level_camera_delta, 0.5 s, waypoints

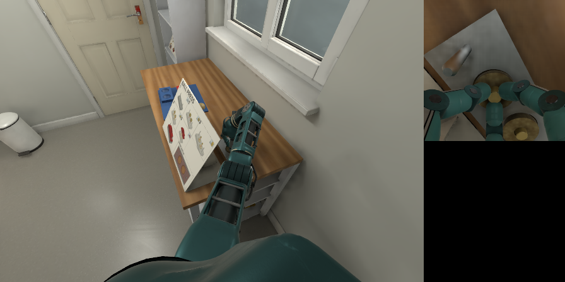R 90 635 529, 0 100 0, 80 0 -60, 11, tips 0 -14 152, 12 7 152, -12 7 152. Base. Head -45 49. Camera 688, 0 75 66, 100 0 0

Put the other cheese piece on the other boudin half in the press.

R500500500501500500502t500499500i501501500m499500500 B500500500 E501500
